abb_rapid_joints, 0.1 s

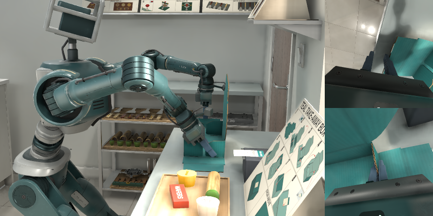R joints 113 29 -126 111 -122 56 -79, 536 -111 19, 62 3 -79, -4 -100 -7, 3. L joints 106 45 -108 84 -78 84 -145, 525 272 48, 0 -1 -100, -3 -100 1, 29. Torso joints 299. Base. Camera 447 -1511 476, -6 98 -21, 100 6 0
T_ROB_R: MoveAbsJ [113.5,28.8,-126.0,111.3,-122.3,55.5,-78.9], vmax, fine, tool0;
T_ROB_R: g_MoveTo 2.6;
T_ROB_L: MoveAbsJ [106.0,45.3,-108.5,84.5,-77.9,84.0,-145.3], vmax, fine, tool0;
T_ROB_L: g_MoveTo 29.0;
Set_torso [298.6];
Set_base [0.0,0.0,0.0];

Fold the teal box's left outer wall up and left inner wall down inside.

T_ROB_R: MoveAbsJ [113.0,27.6,-126.6,111.0,-123.0,56.7,-78.5], vmax, fine, tool0;
T_ROB_R: g_MoveTo 0.0;
T_ROB_L: MoveAbsJ [106.6,44.0,-107.8,84.6,-77.2,84.7,-143.9], vmax, fine, tool0;
T_ROB_L: g_MoveTo 30.3;
Set_base [0.0,-0.1,0.0];
